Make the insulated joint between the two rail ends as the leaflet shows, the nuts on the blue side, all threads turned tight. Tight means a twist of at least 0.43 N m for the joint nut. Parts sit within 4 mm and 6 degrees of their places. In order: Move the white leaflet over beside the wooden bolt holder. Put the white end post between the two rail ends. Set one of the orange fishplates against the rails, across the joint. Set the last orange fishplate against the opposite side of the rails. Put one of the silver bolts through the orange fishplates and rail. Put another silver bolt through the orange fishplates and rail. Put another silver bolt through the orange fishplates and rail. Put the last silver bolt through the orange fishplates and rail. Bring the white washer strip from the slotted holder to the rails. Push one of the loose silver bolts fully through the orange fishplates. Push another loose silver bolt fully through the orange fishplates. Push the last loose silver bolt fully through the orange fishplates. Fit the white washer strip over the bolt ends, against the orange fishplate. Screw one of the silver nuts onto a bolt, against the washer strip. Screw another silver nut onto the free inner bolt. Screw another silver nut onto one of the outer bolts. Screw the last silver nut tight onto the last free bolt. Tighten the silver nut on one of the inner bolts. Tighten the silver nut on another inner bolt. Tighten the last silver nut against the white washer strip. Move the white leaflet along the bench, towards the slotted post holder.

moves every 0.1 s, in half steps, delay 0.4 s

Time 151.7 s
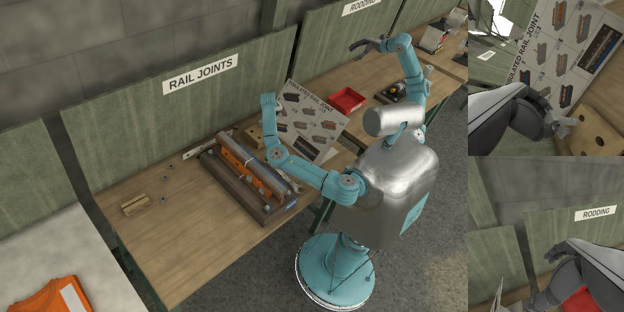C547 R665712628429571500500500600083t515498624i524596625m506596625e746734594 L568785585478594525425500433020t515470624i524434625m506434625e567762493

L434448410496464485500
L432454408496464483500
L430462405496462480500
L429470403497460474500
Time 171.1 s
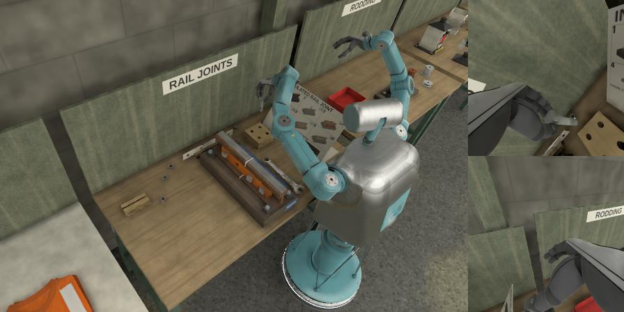C547 R647712632429571500500500600083t515498624i524596625m506596625e727734598 L557762597483598489562502421020t515470624i523435625m507434625e568736514

L431436417525500467500
L428454406523500465500
L426478400523500465500e438536406
L429496398523500465500e443544402
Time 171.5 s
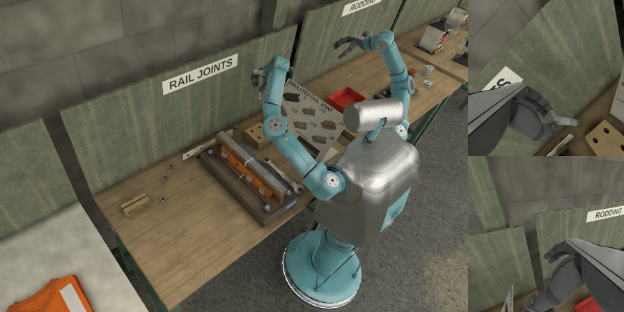C547 R647712631429571500500500600083t515498624i524596625m506596625e727734598 L548741587501600505561503421020t515470624i523435625m507434624e557730502

L431514397522500467500e452554397
L435532398520500468500
L439546400517500470500
L443556402517500473500t504480493
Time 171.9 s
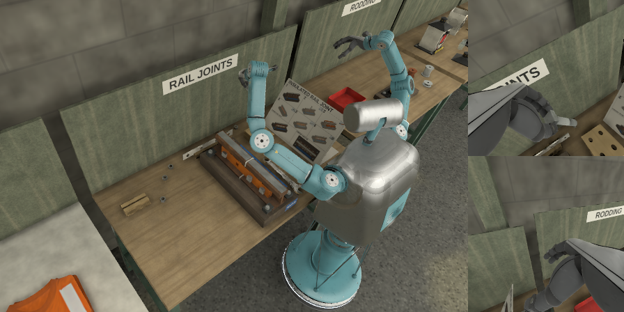C547 R647712632429571500500500600083t515498624i524596625m506596625e727734598 L533731568526594522562502421020t515470624i523435625m507434624e543734484

L449564407515500475500
L452572410517500476500
L456580415515500477500
L460584416513498479500
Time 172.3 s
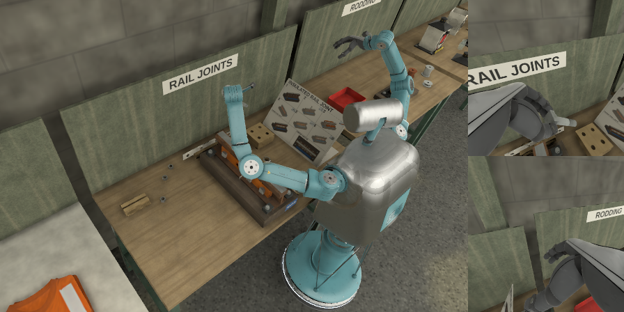C547 R646712631429571500500500600083t515498624i524596625m506596625e727734598 L520736547546581536562499422020t514470624i523435625m507434624e534747462

L465588420513498481500e523532414
L468592423513500481500e526524424
L473598426514500483500
L477600431514498483500
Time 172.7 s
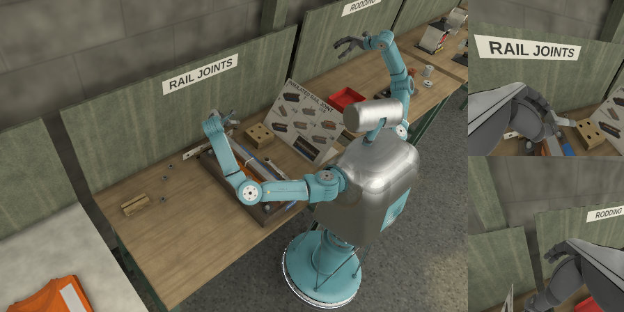C547 R647712631429571500500500600083t515498624i524596625m506596625e727734598 L510751528559567545562498422020t515470624i523435625m507435624e534760442

L484604436513498484500
L490608441514500486500
L502612452514500486500
L516608466513498487500e523552487
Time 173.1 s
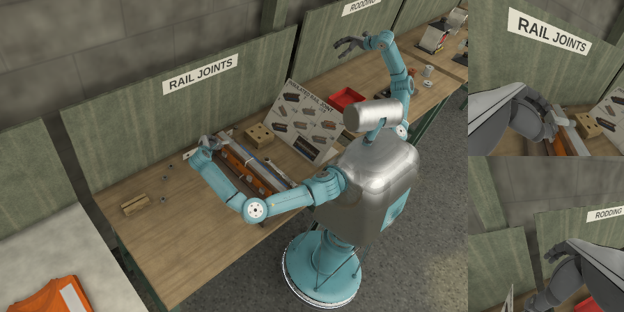C547 R647712631429571500500500600083t515498624i524596625m506596625e727734598 L503770512567553552562497422020t515470624i523435625m507435624e539766425

L531578490509498492500e526550484
L539546510506500495500e523536484
L527518514e515518490
L511504507
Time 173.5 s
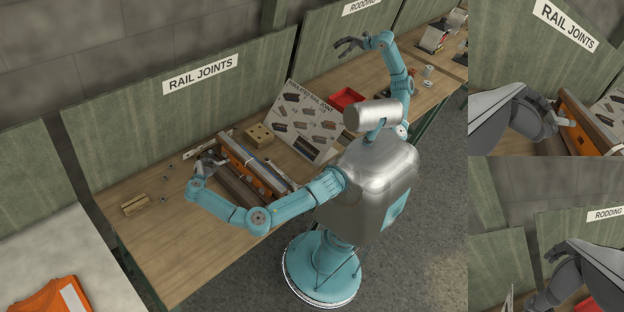C547 R647712631429571500500500600083t515498624i524596625m506596625e727734598 L501792500571540558563499423020t515470624i523435625m507435624e544772419

hold
hold
hold
L503500503503500497500t502480494m499508498
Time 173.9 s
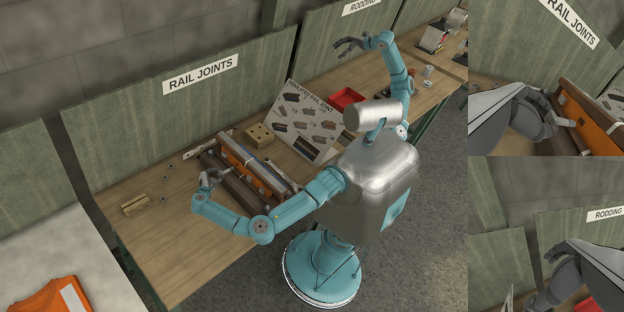C547 R647712632429571500500500600083t515498624i524596625m506596625e727734598 L507803500572534560564500423020t515470624i523435625m507435624e548780416

L507502505506500492500
L509502508508500491500e508526506
L509502508508500491500e508526506
L509502508506500492500e508520504
